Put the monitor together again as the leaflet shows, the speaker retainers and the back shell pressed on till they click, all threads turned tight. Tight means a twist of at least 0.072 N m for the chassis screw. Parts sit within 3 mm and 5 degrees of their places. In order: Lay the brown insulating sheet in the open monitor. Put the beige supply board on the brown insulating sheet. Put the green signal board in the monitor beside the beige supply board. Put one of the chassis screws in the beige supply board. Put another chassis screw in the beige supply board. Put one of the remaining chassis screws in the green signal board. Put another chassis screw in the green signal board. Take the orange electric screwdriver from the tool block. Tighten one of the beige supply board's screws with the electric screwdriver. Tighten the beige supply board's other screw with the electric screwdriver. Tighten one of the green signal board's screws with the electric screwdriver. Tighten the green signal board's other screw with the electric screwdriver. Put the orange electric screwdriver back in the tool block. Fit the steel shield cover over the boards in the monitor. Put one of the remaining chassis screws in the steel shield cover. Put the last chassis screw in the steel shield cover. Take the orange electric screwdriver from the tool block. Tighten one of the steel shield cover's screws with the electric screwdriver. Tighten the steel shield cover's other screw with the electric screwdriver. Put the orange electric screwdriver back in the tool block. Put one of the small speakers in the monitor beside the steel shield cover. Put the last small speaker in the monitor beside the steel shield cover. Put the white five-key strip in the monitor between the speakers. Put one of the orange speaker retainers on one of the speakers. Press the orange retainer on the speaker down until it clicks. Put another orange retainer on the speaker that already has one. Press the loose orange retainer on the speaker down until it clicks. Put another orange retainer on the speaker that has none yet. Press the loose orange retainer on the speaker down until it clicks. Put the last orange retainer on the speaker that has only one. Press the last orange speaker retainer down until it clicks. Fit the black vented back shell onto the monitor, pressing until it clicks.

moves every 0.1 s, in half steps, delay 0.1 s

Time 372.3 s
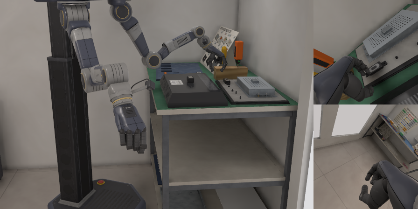C518 R491614494500600500544500410005t518533606i518561608m507543574r490540566l478539560e447581585 L587610763500600500400500496038t515480624i524427626m506427625r491460566l478461559e498593741

L416484571500504500500l500500501
L431494586
L446502599499502502500
L465506606499502502500
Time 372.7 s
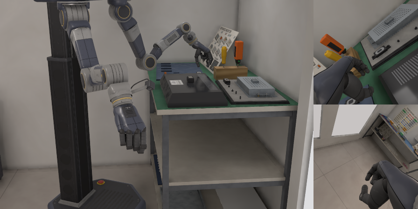C518 R491614494500600500544500410005t518533606i518561608m507543574r490540566l478539560e447581585 L571607779501600500400501498038t515480624i524427626m506427625r490460566l478461560e491596744

L484512610
L499516608500502500500
L509518603
L513520585502502501500
